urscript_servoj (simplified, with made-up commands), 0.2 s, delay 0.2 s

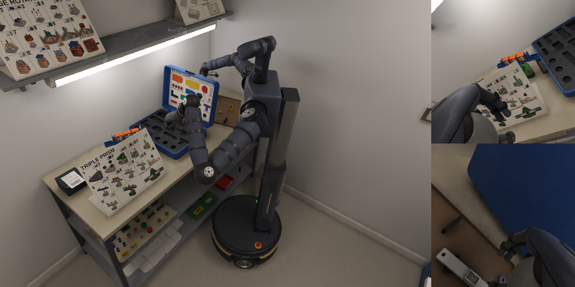R joints 78 74 -113 49 -27 72 54, 443 -591 129, 15 -2 -99, 24 97 2, 39, tips 15 20 125, 24 74 125, 6 74 125, -10 40 66, -21 39 59. L joints 58 53 -31 133 70 -101 41, 438 202 389, 0 0 -100, -94 34 0, 21, tips 15 -29 125, 24 -65 125, 7 -65 125, -10 -41 66, -21 -39 60. Torso joints 840. Base. Camera 160 1245 1192, 6 -77 -64, -100 -10 2
right: servoj([1.3599, 1.2984, -1.9781, 0.8569, -0.4649, 1.2532, 0.9433])
right: rq_move(151)
right: set_thumb([0.015, 0.020, 0.125])
right: set_index([0.024, 0.074, 0.125])
right: set_middle([0.006, 0.074, 0.125])
right: set_ring([-0.010, 0.040, 0.066])
right: set_little([-0.021, 0.039, 0.059])
left: servoj([1.0195, 0.9254, -0.5327, 2.3217, 1.2182, -1.7618, 0.7134])
left: rq_move(198)
left: set_thumb([0.015, -0.029, 0.125])
left: set_index([0.024, -0.065, 0.125])
left: set_middle([0.007, -0.065, 0.125])
left: set_ring([-0.010, -0.041, 0.066])
left: set_little([-0.021, -0.039, 0.060])
set_torso([0.840])
set_base([0.000, 0.000, 0.0000])

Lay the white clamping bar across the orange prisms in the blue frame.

right: servoj([1.1616, 1.1772, -1.9506, 0.6906, -0.3176, 1.1864, 0.8725])
right: set_index([0.024, 0.075, 0.126])
right: set_middle([0.006, 0.075, 0.125])
left: servoj([1.0178, 0.9281, -0.5301, 2.3238, 1.2206, -1.7609, 0.7137])
left: set_thumb([0.015, -0.028, 0.125])
left: set_index([0.024, -0.066, 0.126])
left: set_little([-0.022, -0.039, 0.059])
set_base([0.000, 0.000, -0.0005])
